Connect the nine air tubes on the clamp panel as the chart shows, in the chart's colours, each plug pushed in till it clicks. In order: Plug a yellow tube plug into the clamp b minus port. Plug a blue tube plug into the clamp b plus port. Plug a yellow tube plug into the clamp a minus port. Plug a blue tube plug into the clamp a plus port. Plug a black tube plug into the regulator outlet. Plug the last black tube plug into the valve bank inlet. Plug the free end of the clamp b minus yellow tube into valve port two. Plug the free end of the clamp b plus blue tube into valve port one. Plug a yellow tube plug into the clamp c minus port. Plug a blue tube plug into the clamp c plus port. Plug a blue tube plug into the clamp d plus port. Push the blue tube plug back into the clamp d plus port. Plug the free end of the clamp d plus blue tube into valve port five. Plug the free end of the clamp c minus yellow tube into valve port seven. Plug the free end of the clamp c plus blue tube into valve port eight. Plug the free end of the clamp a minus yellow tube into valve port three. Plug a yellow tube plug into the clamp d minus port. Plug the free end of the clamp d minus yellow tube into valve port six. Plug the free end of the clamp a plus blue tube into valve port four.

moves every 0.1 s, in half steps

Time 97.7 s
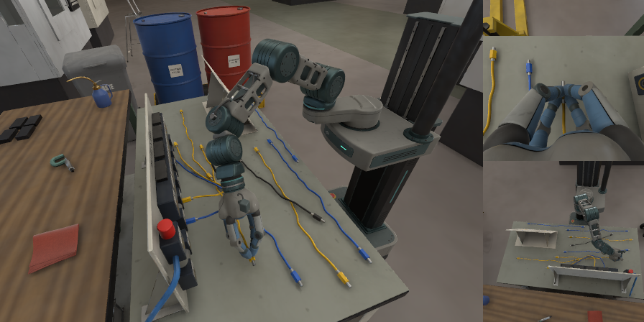C540 R498641329518578440417545532002t500494657i510500658m500516661r484500661e521553412

R512482519502536500500t500526481i461500468r546500464
R510486519502538500500t500526481r543500466
R508486518502538500500i461500468
R505486515502538500500
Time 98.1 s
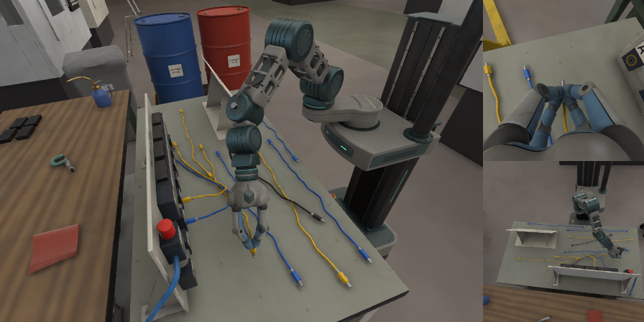C540 R500638333501578438429544554000t500495657i510500658m500513660r486500660e529542416

R499488514502538500500
R497488514502536500500
R494488511502536500500
R490488508502538500500
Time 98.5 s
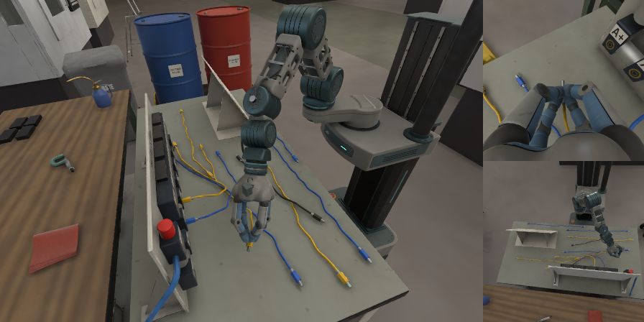C540 R498636336485579440446544572000t500495657i510500658m500513660r486500660e537535417

R489488506502538500500
R485490505502538500500
R481490504502538500500
R477492503502538500500r544500465
